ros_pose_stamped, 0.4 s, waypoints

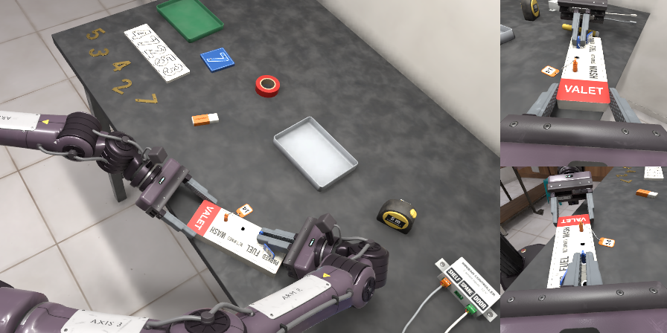R 418 -539 890, 18 88 -43, 98 -20 0, 7. L 425 -400 873, -15 -90 -41, -99 17 -1, 75. Camera 3 -552 1705, 57 9 -82, 30 -95 10
right_pose: {position: {x: 0.4180, y: -0.5387, z: 0.8897}, orientation: {x: -0.655, y: -0.536, z: -0.412, w: 0.338}}
right_gripper: {position: 0.0067}
left_pose: {position: {x: 0.4252, y: -0.3997, z: 0.8730}, orientation: {x: 0.540, y: -0.643, z: 0.352, w: 0.414}}
left_gripper: {position: 0.0746}

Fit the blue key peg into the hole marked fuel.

right_pose: {position: {x: 0.4188, y: -0.5384, z: 0.8880}, orientation: {x: -0.655, y: -0.535, z: -0.412, w: 0.339}}
right_gripper: {position: 0.0177}
left_pose: {position: {x: 0.4255, y: -0.3992, z: 0.8716}, orientation: {x: 0.538, y: -0.645, z: 0.349, w: 0.415}}
left_gripper: {position: 0.0976}
